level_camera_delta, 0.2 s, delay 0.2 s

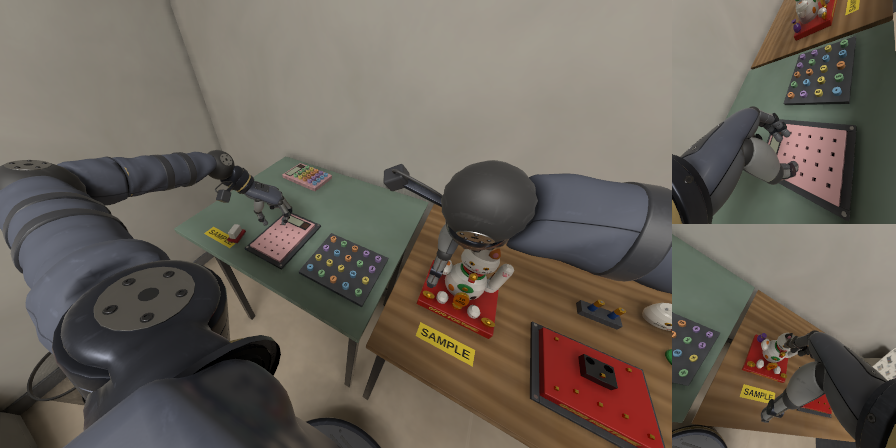R 195 331 258, 0 100 0, 67 0 74, 96, tips 15 -12 123, 21 106 124, 4 106 125, -13 107 122, -28 104 102. L -190 505 541, 0 100 0, -99 0 -17, 40, tips 15 -19 125, 24 -74 125, 6 -74 125, -10 -41 66, -22 -40 59. Base. Camera 601, 0 69 72, 100 0 0

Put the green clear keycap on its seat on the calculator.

R500500500 L609499481500469500499t500501500i500499500m500500500r500500500l500500500 B500500500
